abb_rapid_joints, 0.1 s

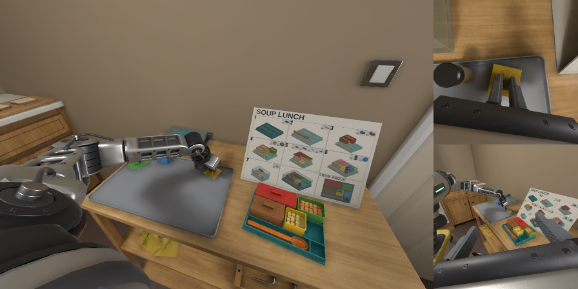R joints -4 46 44 123 -47 87 -52, 302 -267 1147, 26 95 -15, 95 -22 21, 110. L joints 42 65 -57 97 -126 57 36, 507 377 830, 46 2 -89, 5 -100 0, 13. Torso joints 412. Base. Head 37 34. Camera 111 53 1304, 66 50 -56, 60 -80 0
T_ROB_R: MoveAbsJ [-3.6,45.9,43.6,123.0,-47.4,87.3,-51.8], vmax, fine, tool0;
T_ROB_R: g_MoveTo 110.0;
T_ROB_L: MoveAbsJ [42.0,65.4,-57.1,96.7,-125.8,57.1,35.9], vmax, fine, tool0;
T_ROB_L: g_MoveTo 12.7;
Set_torso [412.1];
Set_base [0.0,0.0,0.0];
Set_head [37.1,34.1];

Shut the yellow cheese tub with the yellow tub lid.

T_ROB_L: MoveAbsJ [42.4,65.7,-56.8,97.3,-125.3,57.9,35.9], vmax, fine, tool0;
T_ROB_L: g_MoveTo 0.0;
Set_head [37.0,34.1];
